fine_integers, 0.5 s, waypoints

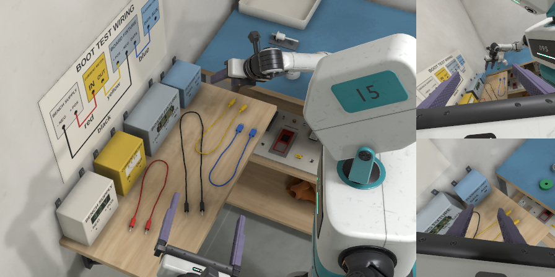R 411 -499 151, 52 -44 -73, -85 -35 -39, 59. L 378 145 402, -5 -100 -7, -95 7 -32, 128. Camera 279 835 1427, 9 -65 -75, -99 -12 -1
41099,-49877,15106,22917,-17710,11332,5870,37837,14489,40244,10343,-15197,13641,12800

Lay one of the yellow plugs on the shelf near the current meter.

39405,-50303,11571,19082,-21449,7420,3870,37850,14496,40220,10346,-15194,13645,12800
